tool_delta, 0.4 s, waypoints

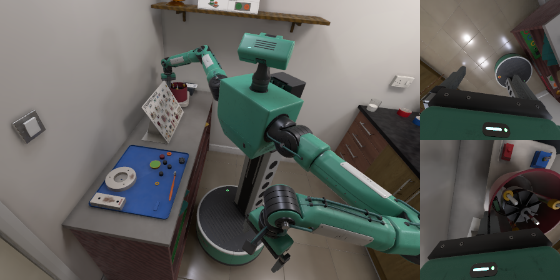R -295 746 1586, 2 100 0, 93 -1 37, 3. L 182 586 249, 0 100 0, -52 0 85, 110. Base. Camera 900, 4 63 77, 100 -7 0

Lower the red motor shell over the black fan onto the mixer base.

R500499500500500500515 L500500500 B500500500
